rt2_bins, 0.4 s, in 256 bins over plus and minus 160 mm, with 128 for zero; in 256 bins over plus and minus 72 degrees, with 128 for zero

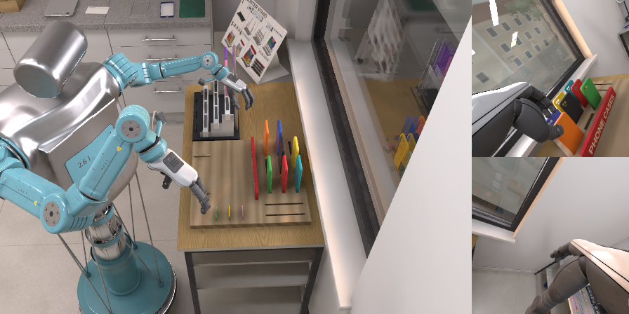R 538 -73 607, 0 0 -100, 100 0 0, 96, tips 15 -12 123, 21 106 124, 4 106 125. L 283 598 260, 33 -8 -94, -94 -12 -32, 27, tips 15 -26 125, 21 -68 125, 4 -68 125. Base. Camera 989 -552 1466, -36 56 -75, 84 54 0

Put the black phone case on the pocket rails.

0 128 128 128 128 128 128 0 128 128 128 128 128 128 128 128 128 200 129 99 126 143 143 185 128 128 128 128 128 128 128 128 128 128 128 128
